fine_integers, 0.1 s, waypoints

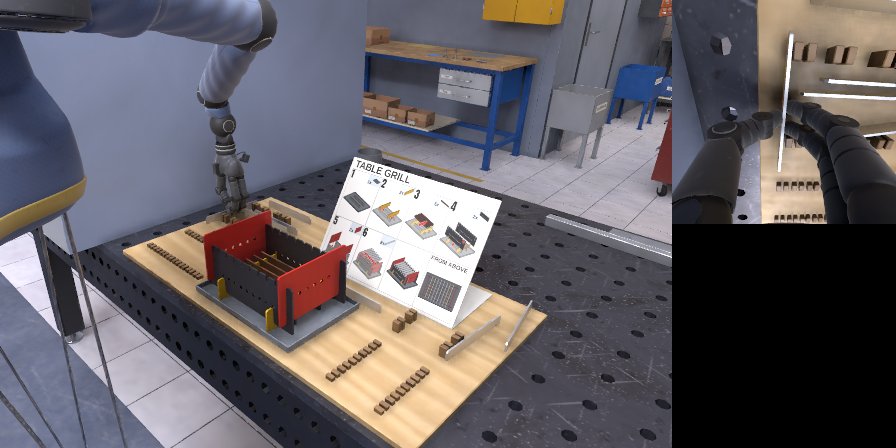R 883 58 48, -1 -5 -100, -34 -94 5, 0, tips 0 -12 176, 15 10 178, -15 9 178. Base. Camera -388 -810 725, 83 34 -44, 38 -92 2
88274,5832,4776,30393,-5390,-38,0,0,-1170,17617,1517,1019,17798,-1517,939,17803,0,0,0

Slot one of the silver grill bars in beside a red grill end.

86392,5015,8421,30415,-5264,-202,42,0,-95,17113,1517,101,17407,-1517,45,17400,0,2,0
